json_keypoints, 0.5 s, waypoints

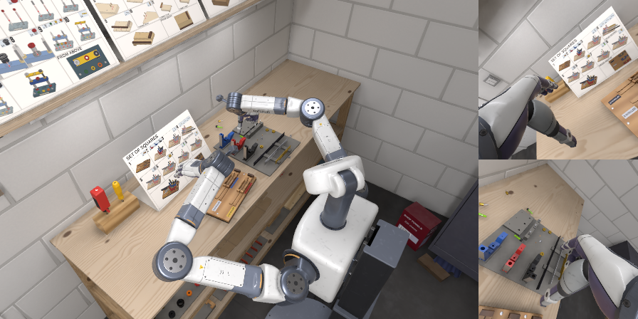R 647 -381 241, 0 0 -100, 0 -100 0, 72, tips 15 -12 123, 15 106 124, 6 44 74, -10 40 66, -21 39 60. L 540 90 339, 17 0 -99, -99 0 -17, 96, tips 15 12 123, 21 -106 124, 4 -106 125, -13 -107 122, -28 -104 102. Base. Camera -86 661 1253, 43 -57 -70, -81 -59 -1
{"right": {"points": [647.0, -381.3, 360.8, 646.8, -335.3, 240.9, 646.5, -427.1, 240.8], "thumb": [15.1, -12.3, 123.0], "index": [15.3, 105.6, 123.7], "middle": [6.0, 43.5, 74.1], "ring": [-9.7, 39.9, 66.2], "little": [-20.9, 38.6, 59.9]}, "left": {"points": [519.4, 89.7, 456.8, 482.7, 89.7, 328.7, 597.0, 89.7, 348.5], "thumb": [15.1, 12.0, 123.1], "index": [21.1, -105.7, 124.2], "middle": [4.0, -106.3, 125.3], "ring": [-12.5, -106.9, 121.6], "little": [-28.2, -104.4, 102.2]}, "base": [0.0, 0.0, 0.000]}

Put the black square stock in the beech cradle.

{"right": {"points": [646.3, -381.7, 283.9, 645.9, -349.7, 164.0, 645.9, -412.5, 163.7], "thumb": [15.3, 7.5, 124.1], "index": [15.4, 84.1, 124.9], "middle": [5.9, 43.2, 74.6], "ring": [-9.8, 40.1, 66.0], "little": [-20.6, 38.3, 60.1]}, "left": {"points": [519.3, 89.4, 457.1, 483.6, 89.2, 328.7, 597.7, 88.8, 349.3], "thumb": [15.0, 12.0, 123.1], "middle": [3.9, -106.2, 125.3]}}
